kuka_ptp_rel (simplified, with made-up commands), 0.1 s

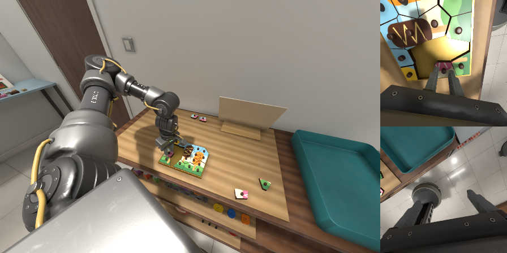R joints -17 138 27 111 -73 42 137, 421 -426 320, 0 0 -100, 0 -100 0, 110. L joints 118 60 -135 133 -72 -6 -115, 368 420 48, 1 11 -99, -100 5 0, 24. Torso joints 661. Base. Head 41 39. Camera 115 56 568, 59 50 -64, 65 -76 0

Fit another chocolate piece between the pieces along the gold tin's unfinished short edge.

R: PTP_REL {A1 -0.31, A2 -0.06, A3 0.05, A4 0.07, A5 0.20, A6 -0.24, A7 0.20}
L: PTP_REL {A1 0.14, A2 0.15, A3 0.41, A4 -2.36, A5 0.19, A6 1.46, A7 1.08}
SET_torso({t1 1.9})
